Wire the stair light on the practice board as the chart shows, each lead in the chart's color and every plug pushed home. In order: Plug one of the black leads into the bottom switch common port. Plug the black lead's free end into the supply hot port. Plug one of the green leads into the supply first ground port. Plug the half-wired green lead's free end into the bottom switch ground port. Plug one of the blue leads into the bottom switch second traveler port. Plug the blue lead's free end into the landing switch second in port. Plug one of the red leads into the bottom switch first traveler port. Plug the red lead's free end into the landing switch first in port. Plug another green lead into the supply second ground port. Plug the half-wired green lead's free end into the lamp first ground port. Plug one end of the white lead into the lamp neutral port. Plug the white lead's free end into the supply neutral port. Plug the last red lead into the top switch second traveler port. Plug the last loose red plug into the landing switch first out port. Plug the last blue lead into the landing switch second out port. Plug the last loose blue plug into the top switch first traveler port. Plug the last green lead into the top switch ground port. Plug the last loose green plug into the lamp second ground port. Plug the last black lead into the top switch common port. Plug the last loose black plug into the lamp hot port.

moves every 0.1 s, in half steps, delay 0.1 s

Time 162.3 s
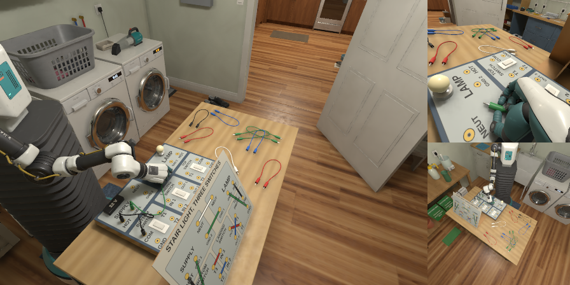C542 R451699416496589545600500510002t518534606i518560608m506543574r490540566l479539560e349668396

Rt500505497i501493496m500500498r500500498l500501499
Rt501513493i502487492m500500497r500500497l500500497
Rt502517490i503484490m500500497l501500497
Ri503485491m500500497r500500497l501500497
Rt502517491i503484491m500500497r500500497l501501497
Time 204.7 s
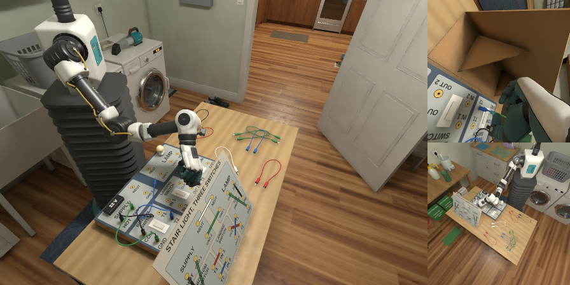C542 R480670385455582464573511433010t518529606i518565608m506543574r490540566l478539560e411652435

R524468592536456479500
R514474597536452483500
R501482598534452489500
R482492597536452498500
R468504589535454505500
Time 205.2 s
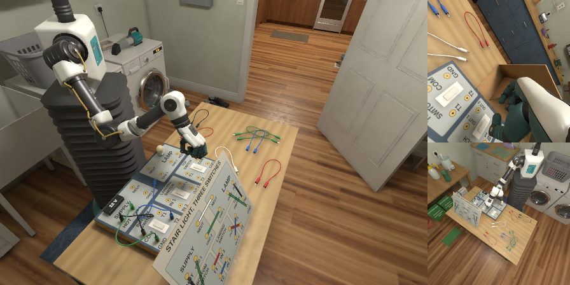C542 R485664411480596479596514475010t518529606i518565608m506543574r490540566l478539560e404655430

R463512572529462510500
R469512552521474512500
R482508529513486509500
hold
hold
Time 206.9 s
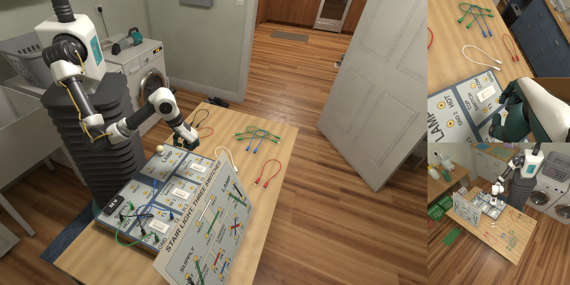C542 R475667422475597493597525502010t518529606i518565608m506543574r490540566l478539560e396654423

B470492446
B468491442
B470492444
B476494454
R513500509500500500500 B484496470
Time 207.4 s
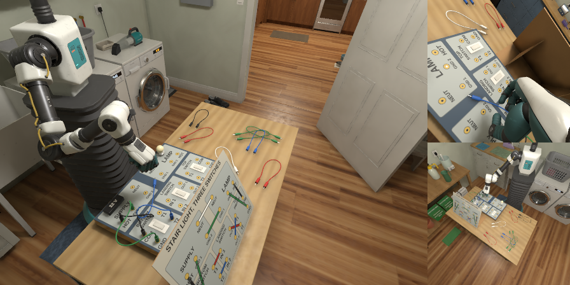C542 R437667394475597498595524482010t518529606i518565608m506543574r490540566l478539560e362654412

hold
hold
R507500500
hold
hold
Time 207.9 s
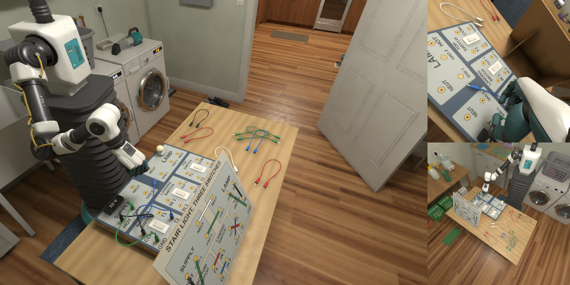C542 R433667392475597499595524479010t518529606i518565608m506543574r490540566l478539560e354655411

hold
hold
hold
hold
hold
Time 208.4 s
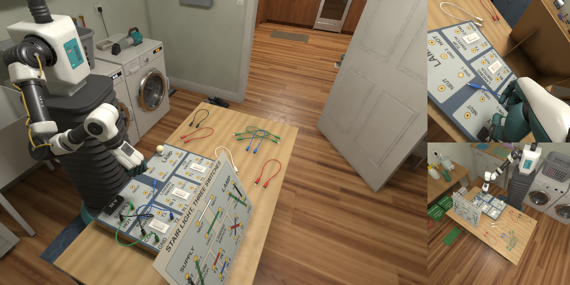C542 R432667392475597499595524479010t518529606i518565608m506543574r490540566l478539560e353654410

R510496517508492496500
R520494531518482491500
R529498539529472486500
R534510543538466480500
R530538530546472476500
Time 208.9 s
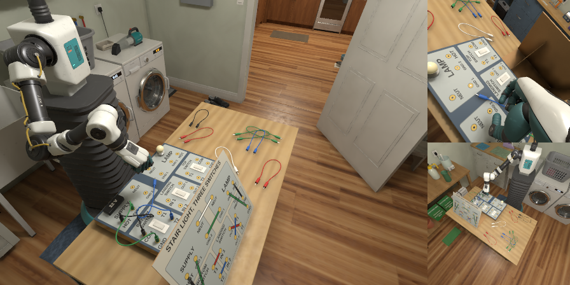C542 R437668398482598511598519498010t518529606i518565608m506543574r490540566l478539560e353653408

R524564511549484475500
R513582495542496481500
R507586490533502487500
R503568492517504492500
R500542500505502496500
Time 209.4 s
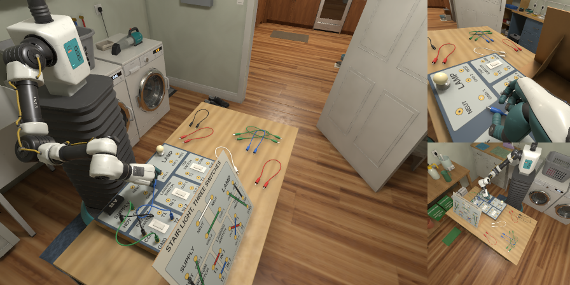C542 R442686401494589544599501511010t518529606i518565608m506543574r490540566l478539560e347651405

R499520504
hold
hold
hold
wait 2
R497496501
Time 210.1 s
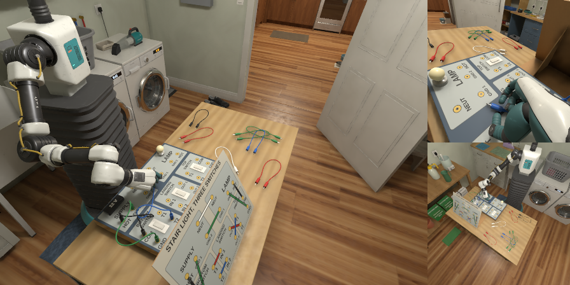C542 R442690401495589545599500510010t518529606i518565608m506543574r490540566l478539560e347653406

hold
hold
hold
R512514503502500501500
R523528506
R522532507502500501500
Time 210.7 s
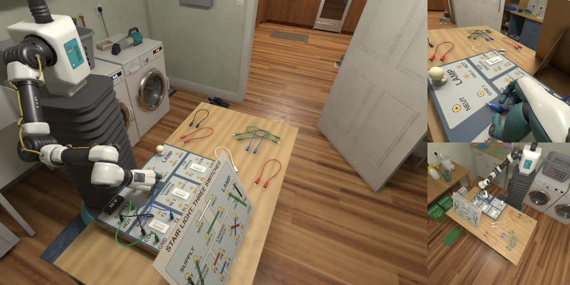C542 R443692400495589545599500510010t518529606i518565608m506543574r490540566l478539560e348653407

R514528505
R505522503
R498518503
R496510502
hold
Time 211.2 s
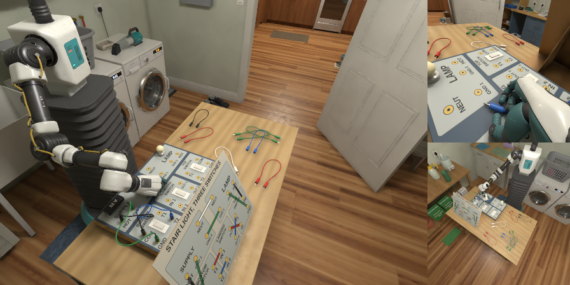C542 R447699401495589546599500510010t518529606i518565608m506543574r490540566l478539560e354655411

hold
Rt500505500i501495500
hold
Ri500495500
Ri500495500
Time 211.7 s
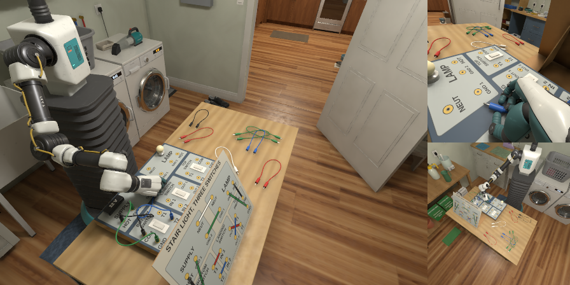C542 R447699401495589546599500510006t518532606i518562608m506543574r490540566l478539560e354655412

Ri500495500
Rt499498500
Ri500499500
Rt500506497i501493496m500500498r500500499l501500499
Rt501514493i502487492m500500497r500500497l501500497
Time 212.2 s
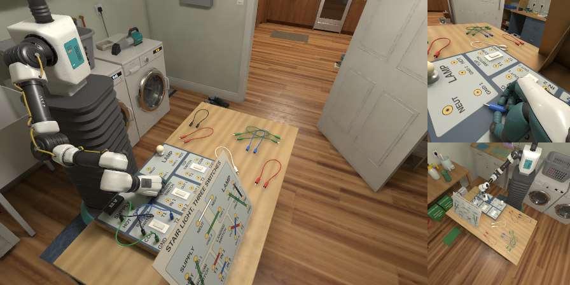C542 R447699401495589546599500510004t518532606i518559608m506543574r490540566l478539560e354655412

Rt502519490i504483489m500500497
Rm500500497r500500497l501500497
Rm500500497r500500497l501500498
Rm500500497l500500498
Rm500500497r500500497l500500498
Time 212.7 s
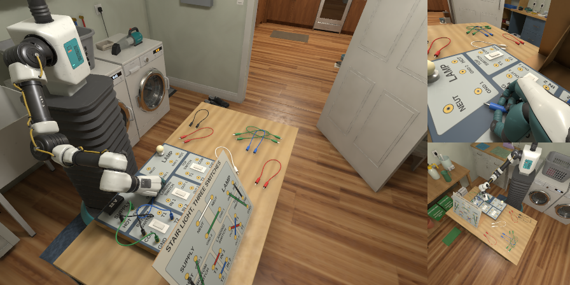C542 R446700401495589546599500510000t518535605i519557606m507544570r490540562l479539556e354655412

Rm500500497l500500498
R499498502m500500497r500501497l500501498
R499492502
R499478502m500500497l500501498
R498458503t502513493i503487493m500501498r500501498
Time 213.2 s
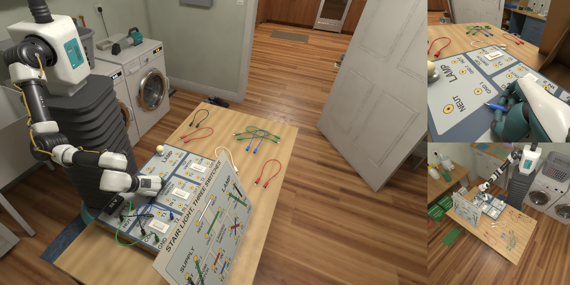C542 R446699401495589546599500510000t518536605i519557607m507544565r490541558l479540553e354655411

R505442503497498498500t501508496i502491496m500501498l500501498
R521432505491498496500t500506497i501492497
R543434505480498494500m500501499r499502499l500501499
R567442505468500493500i501492496l500501500
R582454500457504492500t501508496i502491495
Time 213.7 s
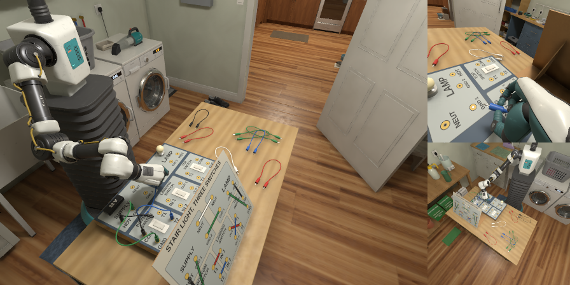C542 R453684401498593536599498512001t518535606i518557608m507545562r490542555l478542550e356653410

R586462491448512494500
R576468482445518496500t501510495i502490494
R559472475445524499500t501512493i502488492
R540476467444528500500t502514492i503487491
R524480461444530503500t502516491i503485490
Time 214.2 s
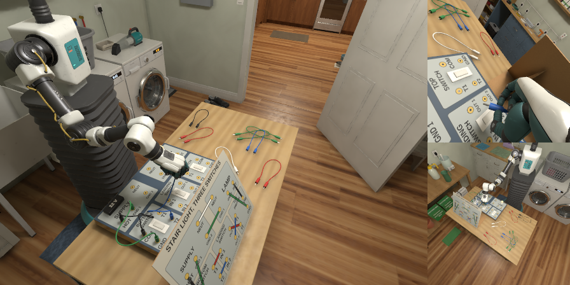C542 R473676395503600491600497498001t518535606i521557607m507545562r490543555l478542551e377654428

R513482460443528505500t502518490i501484489
R505488460442524507500
R502492462441518508500
R499496463440512510500t502517490i503484489
R497504466439506514500
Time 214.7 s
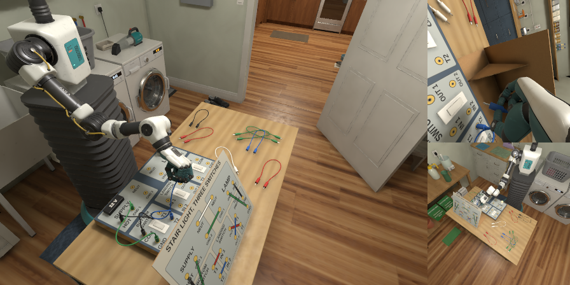C542 R475673382492582444597495478001t518535605i519557607m507545562r490543555l478542551e385654441

R496514471442498518500
R499528477450494519500
R500540483463492516500
R500542493476494510500t502515492i503485491
R498538499489496505500t501511495i502489494
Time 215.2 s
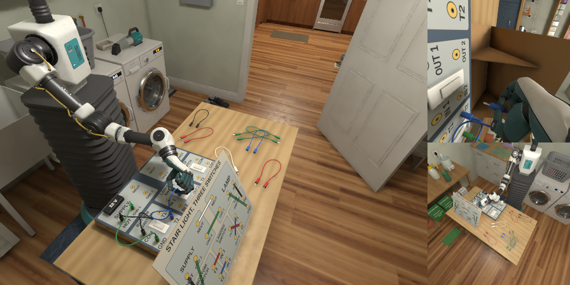C542 R475679374484549414598500482001t518535605i519557607m507545562r490543555l478542551e385655445

R499524502t500507497i501493496
Rt501507497
hold
hold
hold
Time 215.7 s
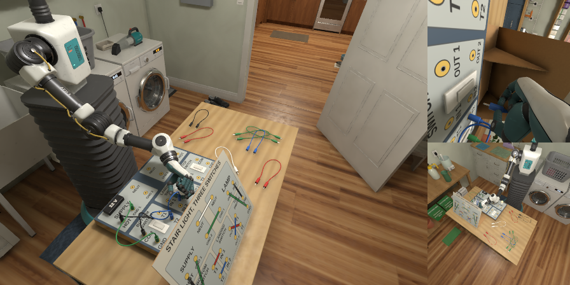C542 R475683373485547413599501483001t518535606i518557607m507545562r490543555l478542551e385655445

R497514505498500496500
R494530508497500493500
R494532505499500494500t501508496i502491495
R498518503t501507497i502492496
R499506502
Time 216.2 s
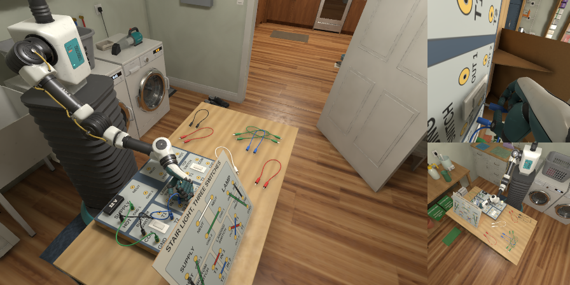C542 R475689374486547413598497483001t518535606i519557607m507545562r490543555l478542551e383657445

Ri501492495
hold
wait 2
R498496503
R498498503t500506497i501493496
R498500503i501494496
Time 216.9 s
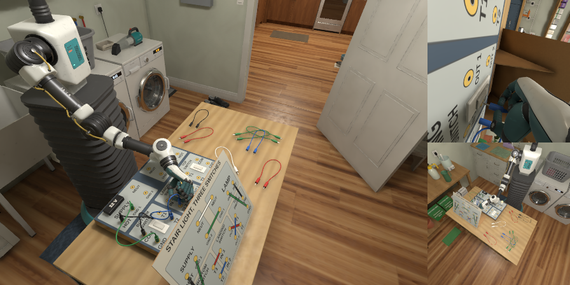C542 R475690374486547413598497483001t518535606i519557607m507545562r490543555l478542551e383656444

R498502503
R498502503t500505498i501494497
R499502502
R499502502508500498500t501505498
R499500502517500497500i501494497
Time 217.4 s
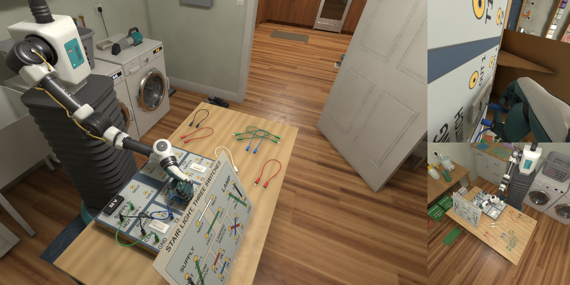C542 R475691374486547413599497483002t518535606i519557607m507545562r490543555l478542551e384656444

R498498503514500497500
hold
Rt501506497i502493496
Rt501508496i502492495
R499500502t501511495i502489494m500500501
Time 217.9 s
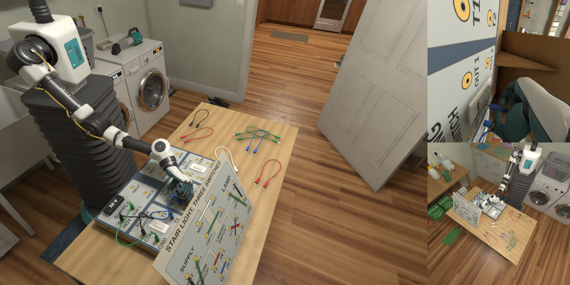C542 R475692374487554417598497483002t518535606i519557607m507545562r490543555l478542551e384656444

R499504502t502516491i503484489r500500501
R496508502t503519490i504482488
R496512502
R496516502t503519489i504481487
R496516502r500500499
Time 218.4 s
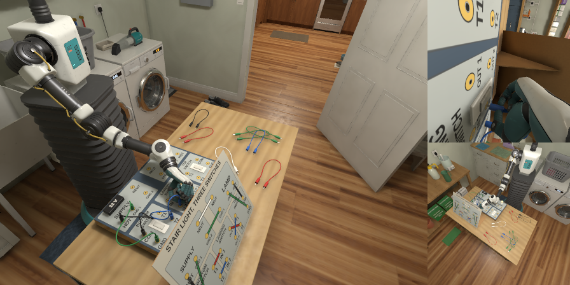C542 R475693374487554417598497483001t517535606i518557607m507545563r490543556l478542551e384656444

R495520504t504519489
R495522504
R495526504
hold
hold
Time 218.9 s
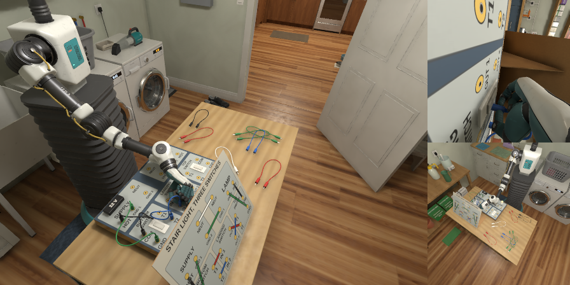C542 R475695374488554417598496483001t516536605i519557607m507545563r490543556l478542551e384655444

hold
R496506502
R495498504
R495494504
R496492502
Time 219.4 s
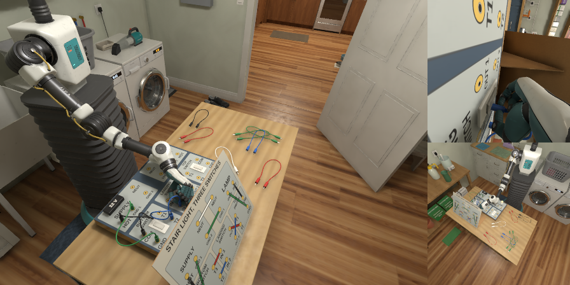C542 R475695374488555417598496483001t516536605i519557608m507545563r490543556l478542551e384656444

hold
R495492504t504517491i504482488m500500499
Rt503514493i503485490
R498492503t504515491i504483488
Rt503513493i503486491
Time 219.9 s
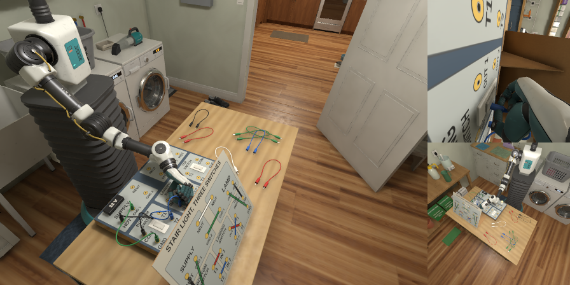C542 R475695374487554417598497483000t518536606i518557608m507545562r490543556l478542551e383656444

Rt501505498i501495497
R498494503t500499500i500501500
Rt499497500i499503500
Rt499495500i499505500
Rt499493501i499506499m500499505r500498504l500498503
Rt500496500m500499506r500499504l500499503
Ri500502500m500500506r500498507l501498506
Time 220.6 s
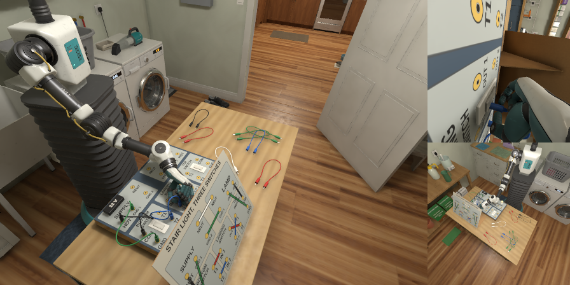C542 R475694374487554417598497483008t517531606i518563608m507545563r490542556l478542551e383656444

Rm500500506l501499503
Ri500499500m500500505r500500504l501498503
Rm500499504r500500502l501499503
Rr500500502
R498494503r500500502
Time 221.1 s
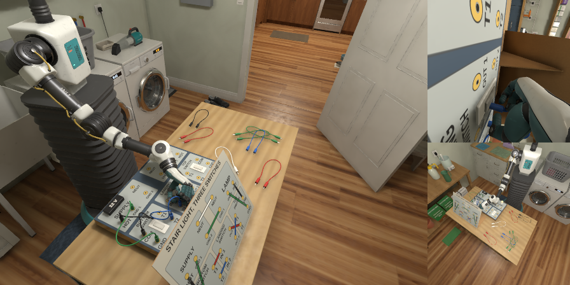C542 R475694374487554417598497483010t517529606i518565608m507544573r490541564l479539558e383656444

R499490512r500500502l500500501
R503482521m499500501
R503468531
R503454534
R503440531
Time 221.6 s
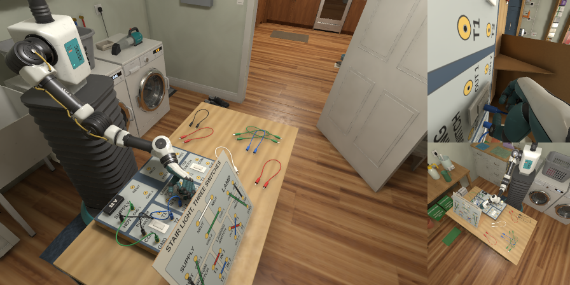C542 R476690379487554417598497483010t517529606i518565608m506543574r490540566l479539559e383657446

R502426526502502501500
R500412514506504499500
R500400507511506495500
R497390505522510493500
R490392510533510494500
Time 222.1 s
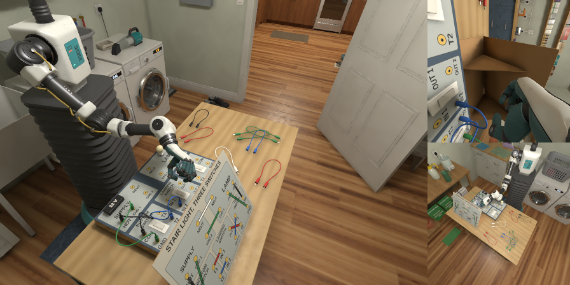C542 R476668383486560421598496480010t517529606i518565608m506543574r490540566l479539559e385656450

R480404525542506495500
R472426541549500499500
R463464554550492508500
R455496559548484516500
R453522555541476521500
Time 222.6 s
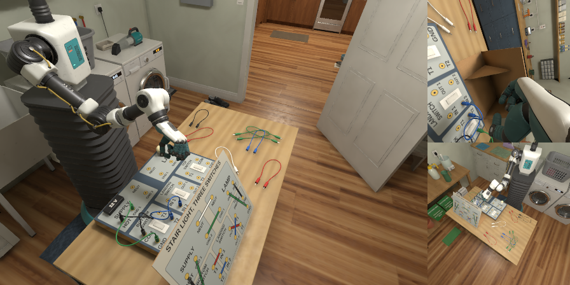C542 R469652393485586451598506481010t517529606i518565608m506543574r490540566l479539559e392649446

R453534548537470523500
R460532533528474519500
R471522521520480514500
R485510511512488508500
hold
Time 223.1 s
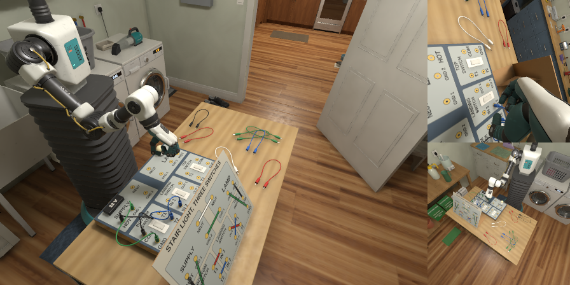C542 R459660403479593470597524507010t517529606i518565608m506543574r490540566l479539559e387652440

hold
R499498502
hold
hold
R496498502
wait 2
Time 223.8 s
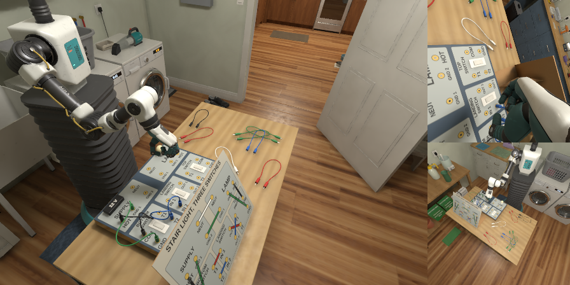C542 R459660403478593471597525508010t517529606i518565608m506543574r490540566l479539559e387651439

hold
B500500503
B502498510
B505496521
B508495533
B510493544
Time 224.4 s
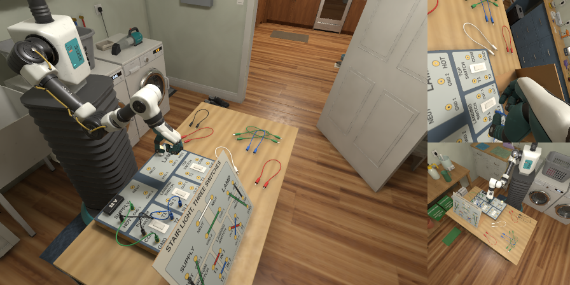C542 R464660408480593470596524512010t517529606i518565608m506543574r490540566l479539559e390652440

B511492553
B513491562
B515490567
B517489572
B518489577
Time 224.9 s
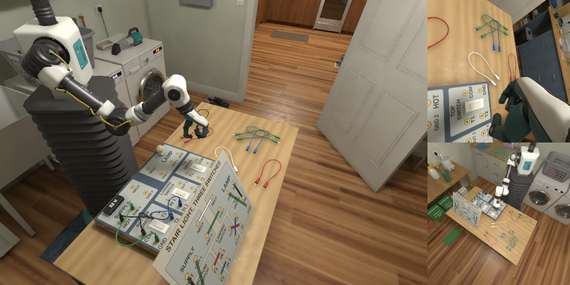C542 R490660433487593466591525533010t517529606i518565608m506543574r490540566l479539559e409652447

B517489578
B517488579
B517488575
B516489572
B515490567
